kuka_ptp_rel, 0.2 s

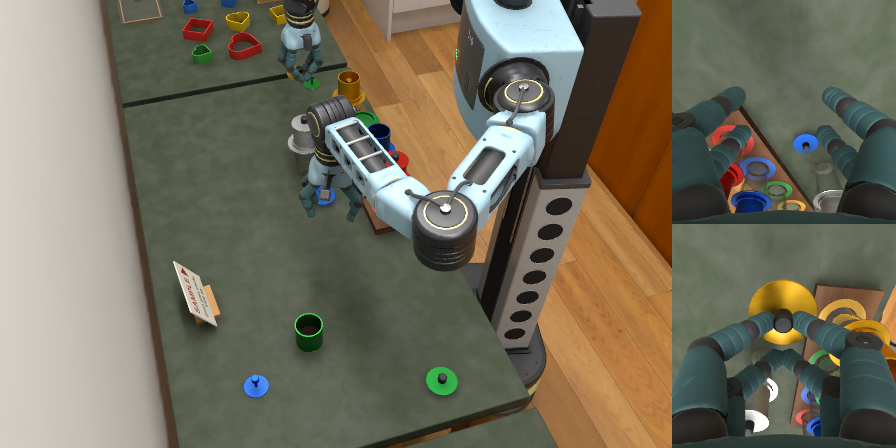R joints 96 60 -100 114 -90 84 34, 440 -234 163, 1 0 -100, -94 -34 -1, 10, tips 19 -14 130, 19 13 130, -19 4 131, -19 -7 131. L joints 79 59 -83 125 -96 91 53, 387 192 153, -1 -1 -100, 98 -20 -1, 60, tips 19 38 131, 19 -38 131, -19 -38 131, -19 38 131. Torso joints 715. Base. Camera 424 1113 1128, -3 -67 -74, -100 5 0

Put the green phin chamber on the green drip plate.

R: PTP_REL {A1 2.01, A2 2.22, A3 0.42, A4 5.63, A5 1.30, A6 1.56, A7 3.17}
R: GRIP(0.0)
L: PTP_REL {A1 -1.53, A2 5.37, A3 -0.21, A4 -3.48, A5 -0.80, A6 -2.63, A7 -8.37}
L: GRIP(60.0)
SET_torso({t1 1.3})
